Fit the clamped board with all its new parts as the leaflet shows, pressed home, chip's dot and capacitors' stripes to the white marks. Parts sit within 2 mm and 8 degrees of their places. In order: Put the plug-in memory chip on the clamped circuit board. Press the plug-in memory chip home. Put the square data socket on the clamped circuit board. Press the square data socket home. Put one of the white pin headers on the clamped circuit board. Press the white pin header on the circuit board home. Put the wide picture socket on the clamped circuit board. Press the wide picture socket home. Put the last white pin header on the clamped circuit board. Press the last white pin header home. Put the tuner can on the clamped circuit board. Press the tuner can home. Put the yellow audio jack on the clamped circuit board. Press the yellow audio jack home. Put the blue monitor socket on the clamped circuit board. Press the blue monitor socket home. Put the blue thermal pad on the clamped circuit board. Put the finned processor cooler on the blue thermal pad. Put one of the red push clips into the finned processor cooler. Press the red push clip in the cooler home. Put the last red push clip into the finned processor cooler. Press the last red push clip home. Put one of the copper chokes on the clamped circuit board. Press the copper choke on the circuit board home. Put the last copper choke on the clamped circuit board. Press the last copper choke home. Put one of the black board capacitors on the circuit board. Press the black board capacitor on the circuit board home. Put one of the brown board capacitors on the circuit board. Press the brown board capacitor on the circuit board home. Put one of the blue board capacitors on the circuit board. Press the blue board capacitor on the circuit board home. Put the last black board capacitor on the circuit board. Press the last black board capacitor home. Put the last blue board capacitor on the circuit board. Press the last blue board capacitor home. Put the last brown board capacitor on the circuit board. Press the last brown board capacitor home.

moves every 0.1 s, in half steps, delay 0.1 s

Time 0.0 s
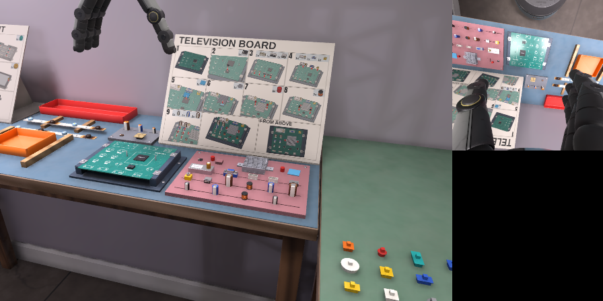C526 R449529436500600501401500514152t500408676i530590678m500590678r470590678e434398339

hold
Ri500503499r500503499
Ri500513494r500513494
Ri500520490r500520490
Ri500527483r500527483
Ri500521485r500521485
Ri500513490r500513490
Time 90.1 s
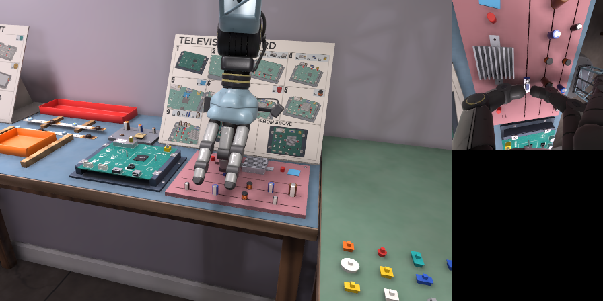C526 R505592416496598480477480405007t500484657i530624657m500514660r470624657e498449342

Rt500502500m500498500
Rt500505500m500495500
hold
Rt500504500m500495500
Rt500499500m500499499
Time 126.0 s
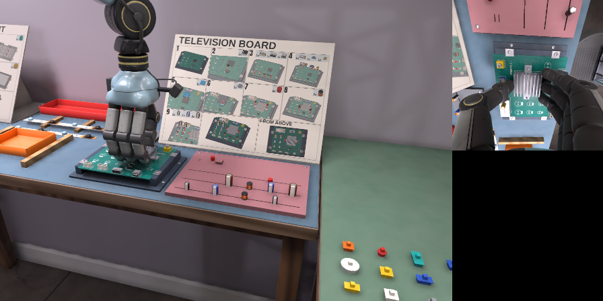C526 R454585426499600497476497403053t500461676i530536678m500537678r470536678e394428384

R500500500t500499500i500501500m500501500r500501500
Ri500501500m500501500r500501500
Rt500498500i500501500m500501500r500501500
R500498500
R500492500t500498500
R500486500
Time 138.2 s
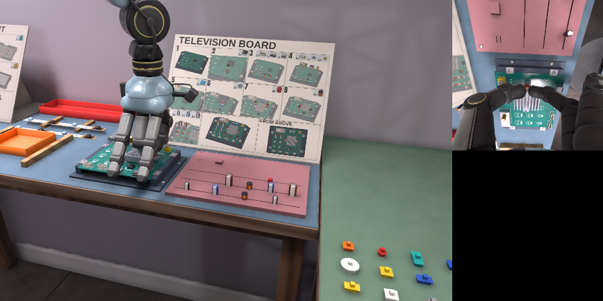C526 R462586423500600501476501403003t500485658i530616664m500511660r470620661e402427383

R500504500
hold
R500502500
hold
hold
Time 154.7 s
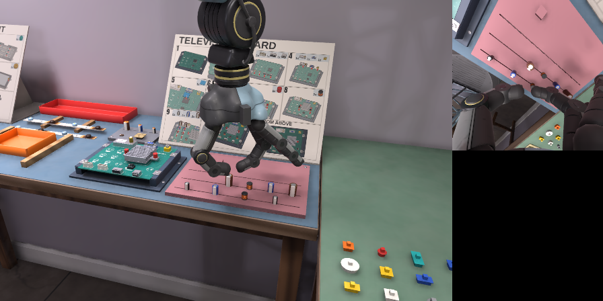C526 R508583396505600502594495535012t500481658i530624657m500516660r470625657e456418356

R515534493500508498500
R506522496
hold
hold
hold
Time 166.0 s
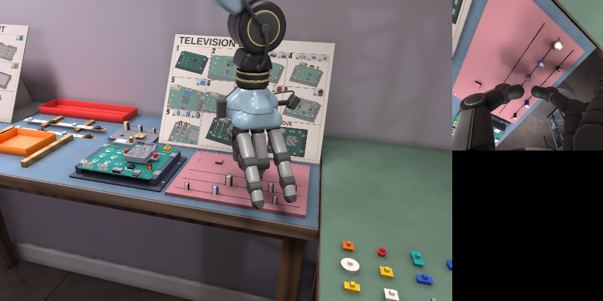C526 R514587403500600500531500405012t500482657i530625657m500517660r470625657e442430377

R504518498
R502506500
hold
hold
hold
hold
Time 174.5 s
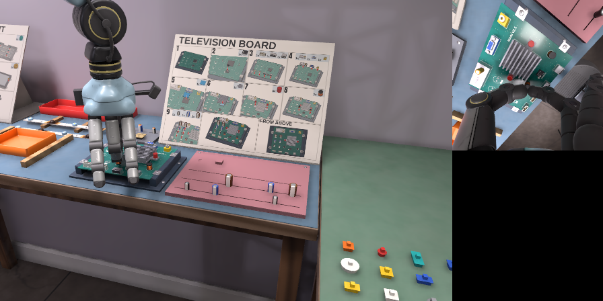C526 R443587418500600502529502404000t500488658i530620661m500509660r470624657e398419376

R500504502t500500499i500503497m500498499r500498502
R500508502498500500500t500501499r500497503
R502510500i500503497
R500514500r500498502
R500516500t500501500
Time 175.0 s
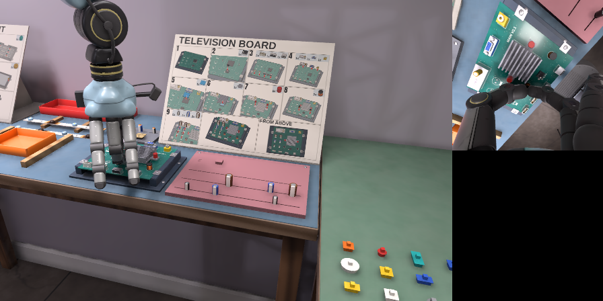C526 R443588418500600501528501404000t500489658i530618663m500509660r470622659e397421378

R500518498
R500516498
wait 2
R500506498t500504499i500504496m500492498r500498501
R500496498t500510495i500502498m500483491r500495504
R500486500t500516491i500499501m500475484r500492506
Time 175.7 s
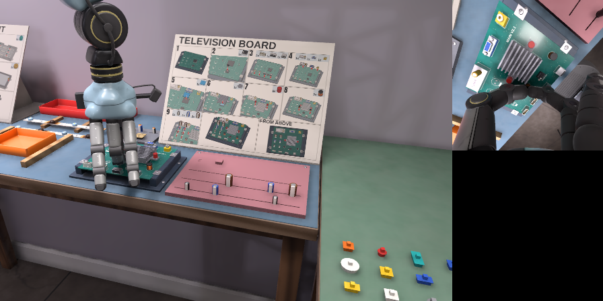C526 R443589418500600501528501404000t500489657i530617664m500509659r470620661e398421378

R500478500t500516490i500501499m500474482r500493505
R506476498500498500500t500511493i500503497m500482487r500499501
R515480493500494500500t500500498i500505496m500496496r500507495
R533488485500488500500t500493501m500507501r500511491
R550494478500482500500t500493501i500506495m500508501r500509493
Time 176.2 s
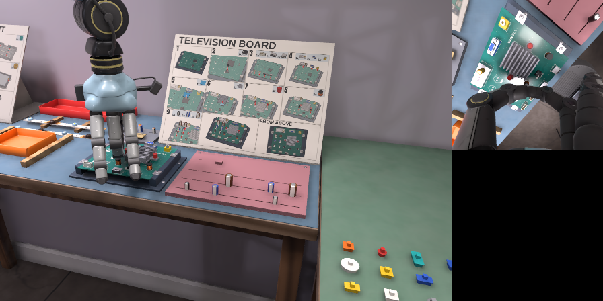C526 R444584418500600501530501405000t500490656i530614666m500507658r470616664e397419375

R572498468500474500500i500505496m500506502
R587500463500468500500t500497501i500505496m500503501
R595500459498466500500
R595500459498466500500i500505495
R591500461500466500500
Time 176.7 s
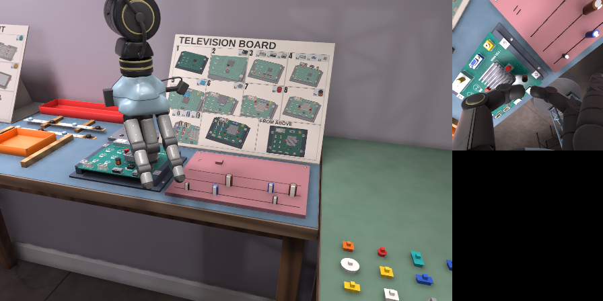C526 R463584410500600501551500414008t500483658i530621661m500514660r470624657e413417373

R585502463500470500500i500504496
R568510469500476500500i500503497
R546520478500482500500i500503497
R527526488500490500500
R514526495500496500500i500503497
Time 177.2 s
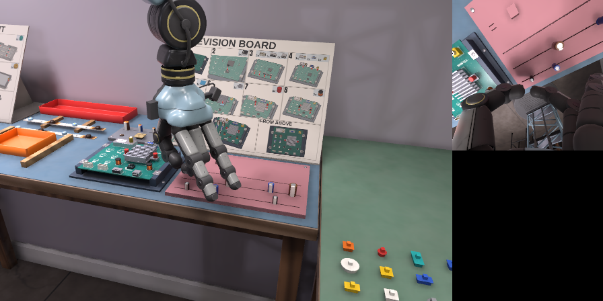C526 R482586401500600500571500429009t500483658i530619662m500515660r470624657e431418370

R504518498i500503497
Ri500506494
hold
hold
R500500500
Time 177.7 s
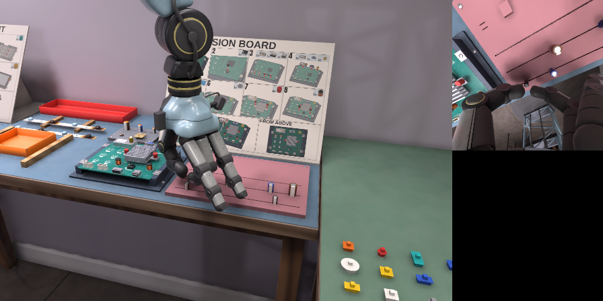C526 R484589400500600500572500431009t500483658i530618662m500515660r470624657e434420371

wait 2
R500506502
R498514502
R498516502500498500500
R498512500
R500506500
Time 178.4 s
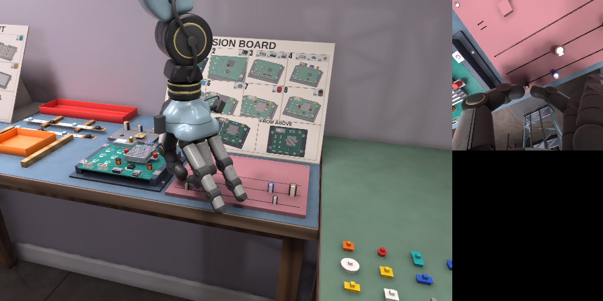C526 R483591401500600500572500431009t500483658i530619662m500515660r470624657e435422372

R500504500
hold
R500502500t500502500m500498500
Rt500505500m500495500
hold
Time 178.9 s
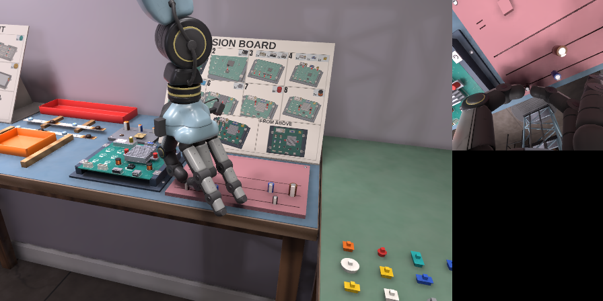C526 R483593401500600500573500431007t500484658i530619662m500514660r470624657e435422373

Rt500504500m500495500
Rt500500499m500499499
Ri500504496m500498498r500497502
Ri500503497r500496504
Rm500499499r500496504
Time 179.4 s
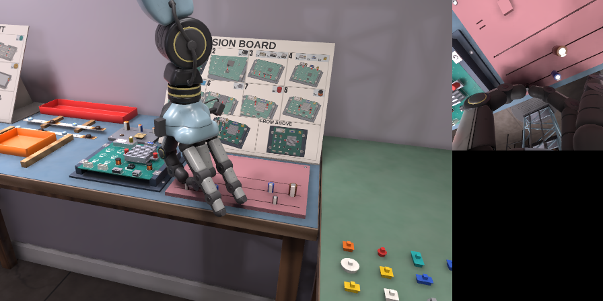C526 R483593401500600500573500431003t500485658i530618663m500511660r470623659e435422373

Ri500503497r500496503
Rr500499501
Rr500501499
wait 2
R500496500
R500492500
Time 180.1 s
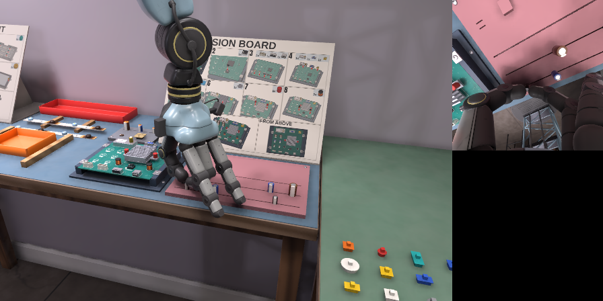C526 R483593401500600500573500431003t500485658i530615665m500511660r470618663e435422373

R500488498
R500482498
R498472500
R492462505
R481458510
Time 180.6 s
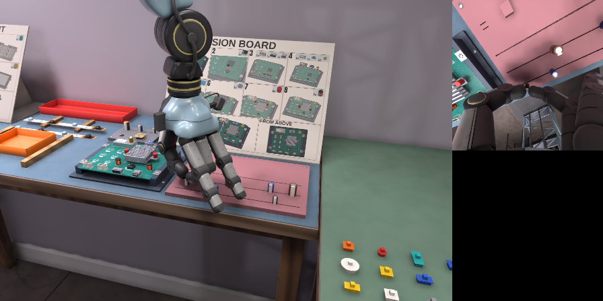C526 R483589401500600500573500431003t500485658i530615665m500511660r470618663e433420371

R465460515
R444470522500502500500
R424482530
R413492537500500502500
R405498539502500502500
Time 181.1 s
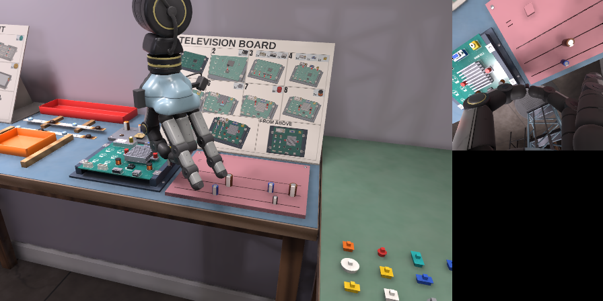C526 R472580405500600501572500431003t500485658i530615665m500511660r470618663e422414368

R403500540
R403500538502500502500
R407502537
R416504535502502502500
R432512527
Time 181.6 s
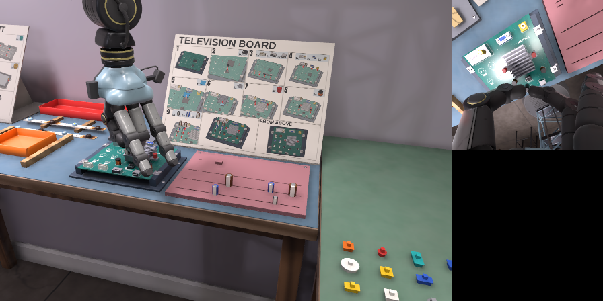C526 R448580415499600502572502431003t500485658i530615665m500511660r470618663e407413369

R449520518500500502500
R471528510
R487528507
R496518502
hold
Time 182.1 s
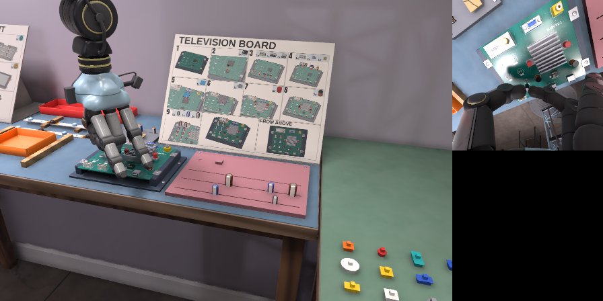C526 R436585420498600502572503430003t500485658i530615665m500511660r470618663e402416373

hold
hold
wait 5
R500502500500502500500
R500506502500504500500
hold
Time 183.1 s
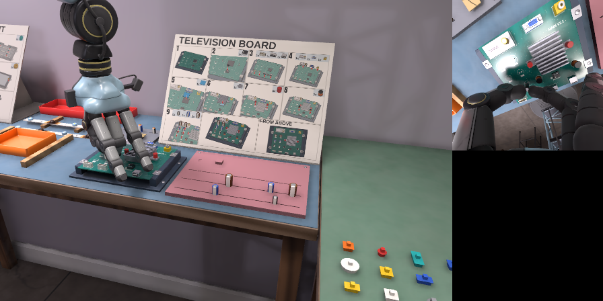C526 R437586420498600503571503430003t500485658i530615665m500511660r470618663e402417374

R500504500
R500502500
R500504500
R500504500
R500504500
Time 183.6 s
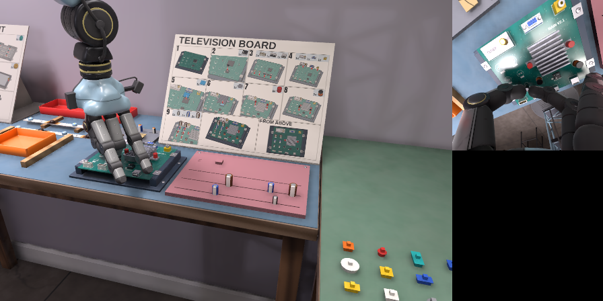C526 R437587420498600502570503429003t500485658i530615665m500511660r470618663e402418374

hold
hold
R500500500
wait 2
Ri500503498r500501499
Ri500501500m500499500r500501500
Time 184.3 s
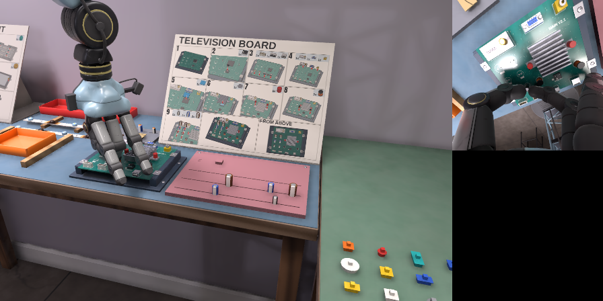C526 R436588420498600503570503429003t500485658i530615665m500511660r470618663e403418375

Rt500499500m500501500r500501500
hold
Rt500498500m500502500
Ri500505496m500503500r500503498
R500496500i500507494m500502500r500505496
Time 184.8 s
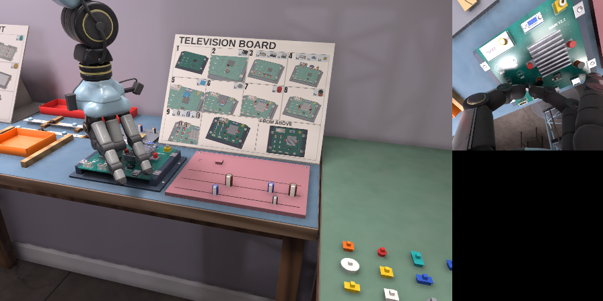C526 R436588420498600503570503429005t500484658i530615665m500512660r470618663e403418375

R500490500r500505495
R500488500t500504500i500506494m500496500r500505496
R498494500t500505500m500495500
R498500500498500498500m500495500
R498502500498500496500t500504500m500495500
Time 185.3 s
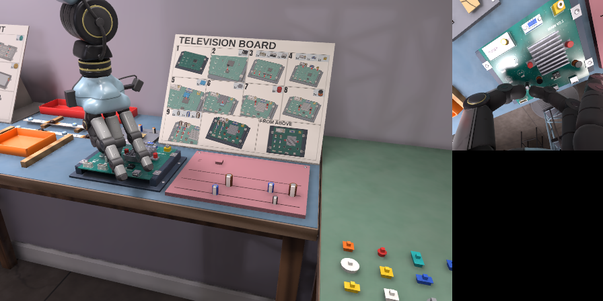C526 R436586420498600503570503429002t500486658i530619662m500511660r470624657e402417374

R498502500t500504500
R500504500t500499500i500505496m500499499r500499501
R500508500498500500500t500500499i500504496m500498499r500497502
R500512500i500503497
R498514500r500497502
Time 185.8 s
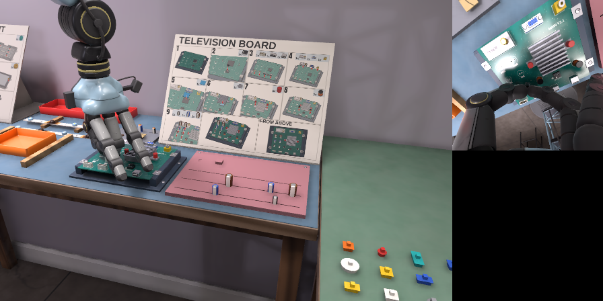C526 R436587420500600501570501429000t500488658i530621661m500509660r470624658e400418375

R500518500i500503497
R500518500r500499501
hold
hold
Ri500505496
hold
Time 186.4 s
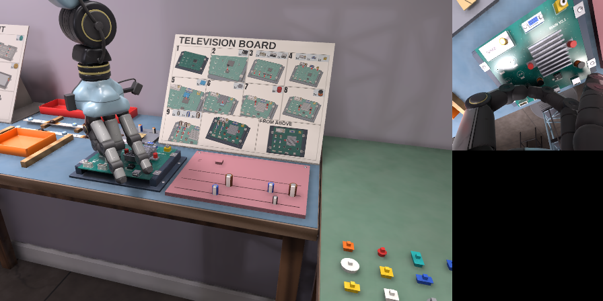C526 R436588420500600501570501429000t500488656i530617663m500508658r470621660e400419376

hold
R498504498t500504500i500501499m500492498r500498502
R498494498t500510496i500498502m500484492r500495504
R498486500t500516491i500494504m500475484r500492506
R502478500t500516490i500493505m500474482
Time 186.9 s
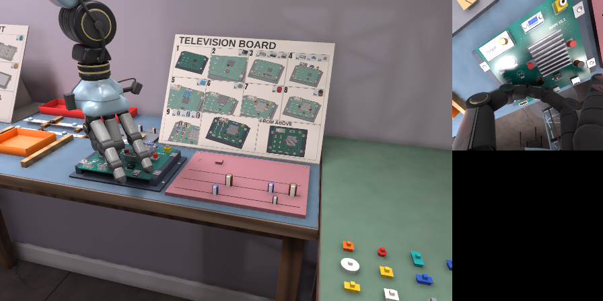C526 R436588420500600501570501429000t500489657i530621660m500507659r470619662e400419375

R508476499t500510493i500499501m500482487r500499501
R518480497t500499498i500504497m500498496r500507495
R537488491t500491501i500514489m500510500r500511492
R559496487t500491502i500509492m500511502r500509493
R583500484498498498500i500507494m500509502
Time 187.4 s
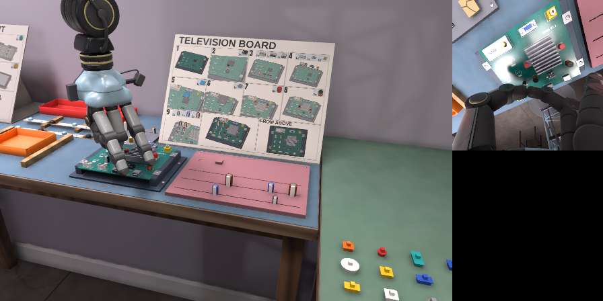C526 R440583419500600501570501429000t500487656i530618663m500509658r470620661e400416373

R597500481t500496501
R603500478498500498500
R607500478498500498500
R607500478498498498500
R607500478498498496500
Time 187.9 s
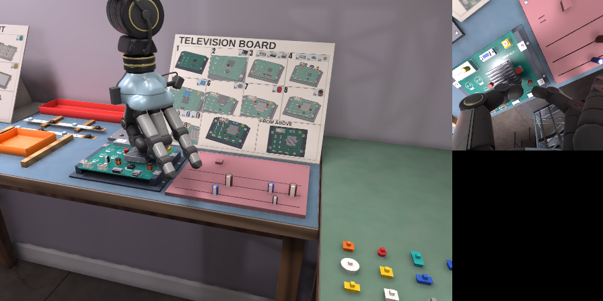C526 R463583414501600499571499430014t500480658i530625657m500518660r470625657e414418374

R609500478
R607500478
R603500480498498498500
R597500481
R579504484
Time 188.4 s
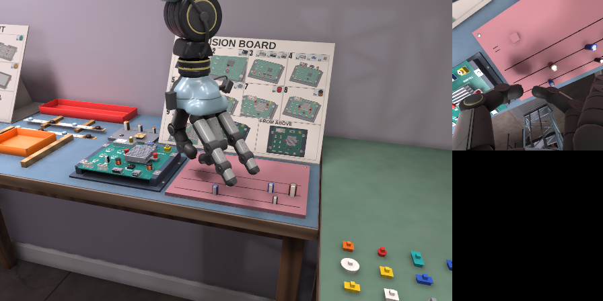C526 R491583409503600498572496431014t500480658i530625657m500518660r470625657e429422375

R563508487500500496500
R540516493
R518522495
R508516497
R502506500500500500500
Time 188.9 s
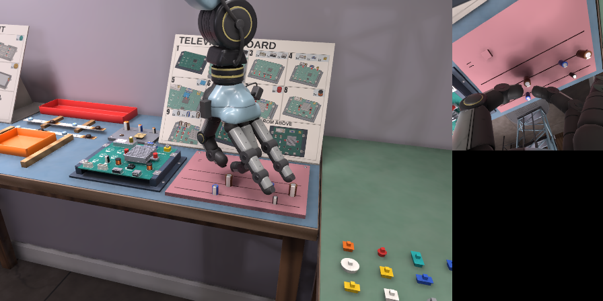C526 R505586406504600497572495431014t500480658i530625657m500518660r470625657e438427376

hold
hold
hold
hold
hold
R498506500
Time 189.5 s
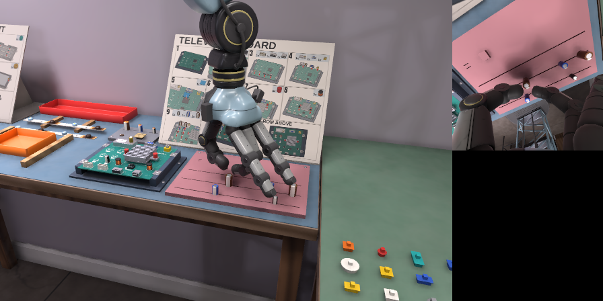C526 R505587406504600497572495431014t500480658i530625657m500518660r470625657e438427376

R498512500
R498516500
R500512500
R500508500
R502504500
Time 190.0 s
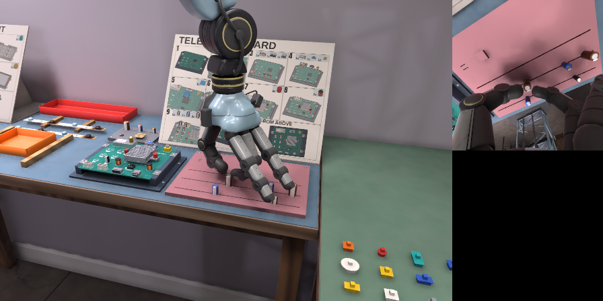C526 R505590406504600497572495431014t500480658i530625657m500518660r470625657e439429377

hold
hold
R500500500t500503500m500498500
Rt500506500m500495500
Rt500506500
Rm500495500
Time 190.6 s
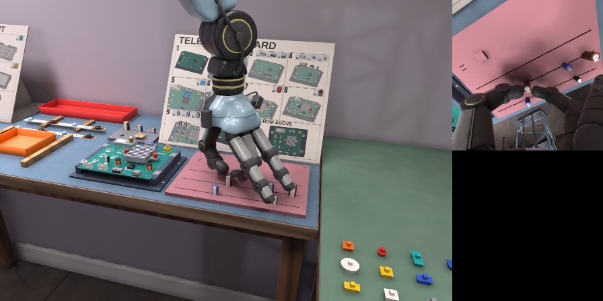C526 R505590406504600497572495431010t500482658i530625657m500516660r470625657e439429378

Rt500500499m500498499r500499500
Ri500498502r500498502
Ri500497502r500496503
Ri500497502r500495504
hold
